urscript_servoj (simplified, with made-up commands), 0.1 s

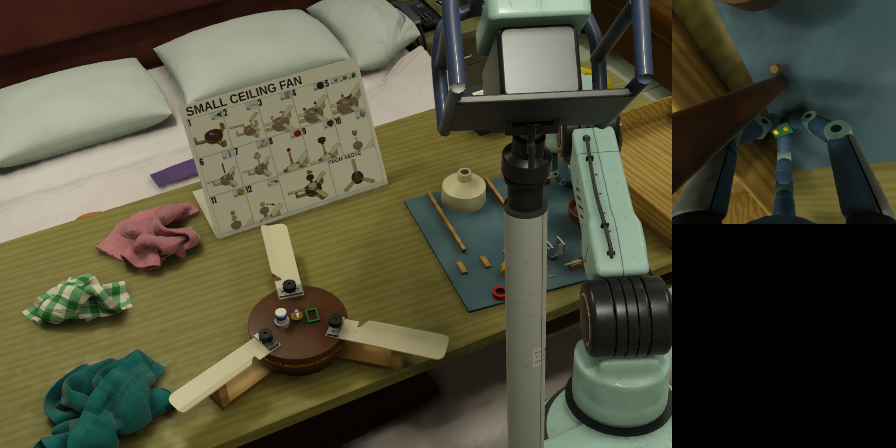R joints 27 63 45 -11 71 -51, 543 -360 30, -19 -17 -97, 86 45 -25, 14, tips 0 -14 146, 13 7 146, -14 8 146. Torso joints 266. Base. Camera -707 728 1290, 70 -28 -65, -42 -91 -6
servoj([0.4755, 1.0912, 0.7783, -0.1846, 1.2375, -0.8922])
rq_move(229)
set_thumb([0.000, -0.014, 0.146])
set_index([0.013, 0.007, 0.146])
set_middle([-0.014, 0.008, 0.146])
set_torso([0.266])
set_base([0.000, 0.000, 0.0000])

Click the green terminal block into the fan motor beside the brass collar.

rq_move(255)
set_thumb([0.000, -0.001, 0.139])
set_index([-0.003, -0.002, 0.135])
set_middle([0.005, -0.003, 0.134])
set_base([0.000, 0.000, -0.0003])
